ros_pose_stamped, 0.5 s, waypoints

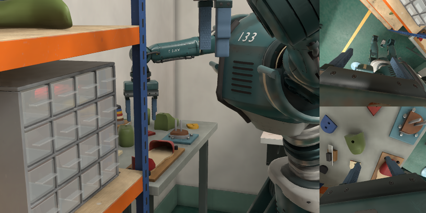R 301 -491 109, 0 0 -100, -100 -7 0, 73. L 225 201 399, 0 -1 -100, 0 -100 1, 110. Base. Camera 394 908 460, -11 -97 -22, -99 11 -1
right_pose: {position: {x: 0.3005, y: -0.4915, z: 0.1088}, orientation: {x: -0.731, y: 0.682, z: -0.001, w: 0.001}}
right_gripper: {position: 0.0732}
left_pose: {position: {x: 0.2254, y: 0.2010, z: 0.3994}, orientation: {x: 1.000, y: 0.000, z: -0.001, w: 0.004}}
left_gripper: {position: 0.1100}
base: {forward: 0.0000, left: 0.0000, turn_left: 0.000}

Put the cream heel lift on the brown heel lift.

right_pose: {position: {x: 0.3954, y: -0.4377, z: 0.0918}, orientation: {x: -0.536, y: 0.844, z: -0.003, w: 0.002}}
left_pose: {position: {x: 0.2261, y: 0.2014, z: 0.3997}, orientation: {x: 1.000, y: 0.000, z: 0.000, w: 0.000}}
base: {forward: -0.0003, left: 0.0001, turn_left: 0.000}
